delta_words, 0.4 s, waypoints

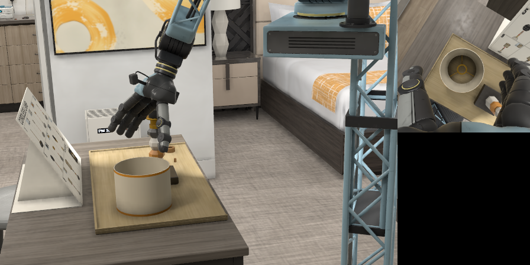R -170 481 1608, -37 88 -28, -61 -1 79, 152, tips 0 -104 169, 30 102 171, 0 102 171, -30 101 171. Camera 683, -1 28 96, 100 3 0

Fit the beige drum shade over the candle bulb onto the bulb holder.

R right 1 down 95 near 3 tipnear 1 cw 1 tipleft 1t500499500i500501500m500500500r500501500
